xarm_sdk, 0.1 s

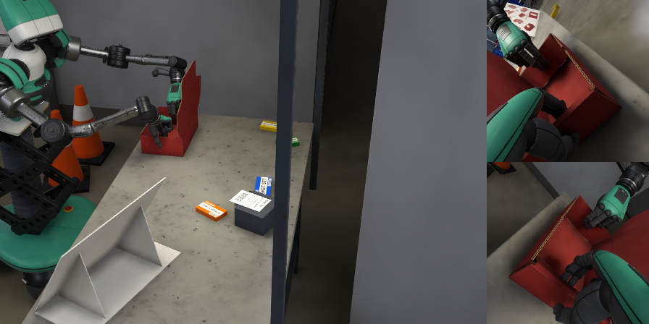R 655 -118 835, 18 0 -98, -2 100 0, 36, tips 16 22 124, 23 74 125, 6 72 125, -10 40 63, -21 39 57. L 653 115 823, 19 -3 -98, 4 100 -2, 3, tips 17 -35 123, 24 -53 124, 8 -53 123, -11 -43 54, -23 -42 51. Base. Camera 1364 -2209 2071, -16 84 -52, 98 18 0
right.set_servo_cartesian([654.6, -118.2, 835.1, -179.8, 10.3, -179.0])
right.set_gripper_position(317)
right.move_thumb(15.5, 22.1, 123.9)
right.move_index(23.2, 73.6, 124.9)
right.move_middle(6.5, 72.4, 125.3)
right.move_ring(-9.7, 40.1, 63.4)
right.move_little(-21.2, 39.3, 57.1)
left.set_servo_cartesian([652.9, 115.1, 822.7, -178.8, 11.2, 178.2])
left.set_gripper_position(28)
left.move_thumb(16.8, -34.8, 123.2)
left.move_index(24.1, -53.3, 123.9)
left.move_middle(8.0, -52.5, 123.4)
left.move_ring(-10.6, -43.4, 54.5)
left.move_little(-22.8, -42.1, 51.2)
base.move(0.0, 0.0, 0.0)

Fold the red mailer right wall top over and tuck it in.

right.set_servo_cartesian([656.8, -117.9, 833.6, -179.7, 10.1, -179.0])
right.set_gripper_position(259)
right.move_thumb(15.5, 24.2, 123.4)
right.move_index(23.2, 70.2, 124.3)
right.move_middle(6.5, 66.8, 124.2)
right.move_ring(-9.8, 40.2, 63.8)
right.move_little(-20.8, 39.3, 57.4)
left.set_servo_cartesian([655.1, 115.5, 821.2, -178.8, 11.1, 178.2])
left.set_gripper_position(0)
left.move_thumb(19.7, -68.8, 106.2)
left.move_index(20.3, -38.8, 117.7)
left.move_middle(4.5, -38.1, 115.4)
left.move_ring(-10.7, -43.0, 56.4)
left.move_little(-22.2, -41.7, 51.7)
base.move(-0.1, 0.1, 0.0)
